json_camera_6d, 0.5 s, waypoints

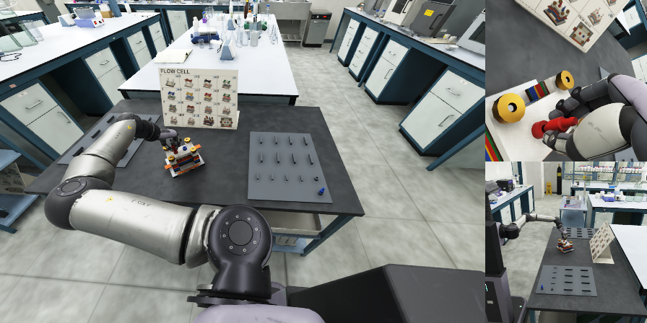R -286 -58 697, 5 68 73, 63 -59 51, 7, tips 12 27 104, 20 48 105, 5 45 105, -8 36 47. Base. Head -86 49. Camera 599, 0 -66 -75
{"arm": {"position": [-0.286, -0.058, 0.697], "rotation": [-0.778, -0.433, 0.455, 0.626, -0.594, 0.505], "gripper": 0.007, "thumb": [0.012, 0.027, 0.104], "index": [0.020, 0.048, 0.105], "middle": [0.005, 0.045, 0.105], "ring": [-0.008, 0.036, 0.047]}, "base": [0.000, 0.000, 0.000], "head": [-1.499, 0.852]}

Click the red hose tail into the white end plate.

{"arm": {"position": [-0.285, -0.068, 0.686], "rotation": [-0.778, -0.433, 0.455, 0.626, -0.594, 0.505], "gripper": 0.000, "thumb": [0.013, 0.035, 0.102], "index": [0.019, 0.043, 0.103], "middle": [0.005, 0.042, 0.103], "ring": [-0.008, 0.035, 0.048]}, "base": [0.000, 0.000, 0.000], "head": [-1.498, 0.851]}
